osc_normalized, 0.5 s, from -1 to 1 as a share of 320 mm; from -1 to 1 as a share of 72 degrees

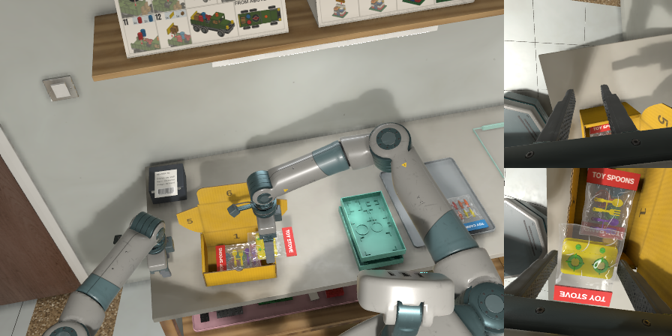R 597 27 126, -1 -1 -100, 95 -30 -1, 100. L 648 324 147, 20 -5 -98, 95 -24 21, 44. Base. Camera -237 334 1473, 63 -21 -75, -40 -91 -7

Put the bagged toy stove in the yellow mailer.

[0.109, 0.206, -0.033, 0.000, 0.000, 0.000, -0.46, 0.000, 0.002, -0.001, 0.000, 0.000, 0.000, 0.32, 0.000, 0.000, 0.000]
